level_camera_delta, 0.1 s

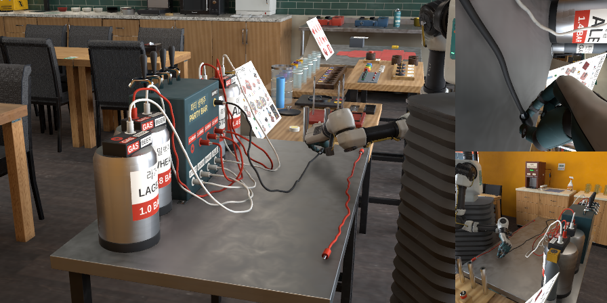R 323 600 1933, 32 70 64, -89 0 45, 4, tips 15 32 124, 16 58 126, 6 44 69, -10 40 61, -21 40 55. Base. Camera 630, 0 30 95, 100 0 0

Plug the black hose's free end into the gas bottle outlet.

R500493500500500500496t501511497i502489496m500500497r500500498l500500499 B500500500
